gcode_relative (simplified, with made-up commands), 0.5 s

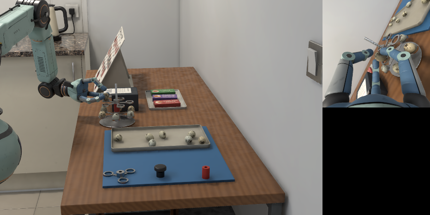R 479 137 111, 53 -85 0, -2 -1 -100, 22, tips 0 -17 145, 18 9 146, -19 9 146. Base. Camera -391 -1524 637, 54 79 -30, 82 -57 -1

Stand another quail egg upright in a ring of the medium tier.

G91 G1 X0.5 Y0.2 Z-8.9 A0.0 B0.0 C0.0 S20.3
M100 (thumb) 0.0 -2.4 -0.1
M100 (index) 2.1 1.5 0.3
M100 (middle) -2.5 1.0 0.5
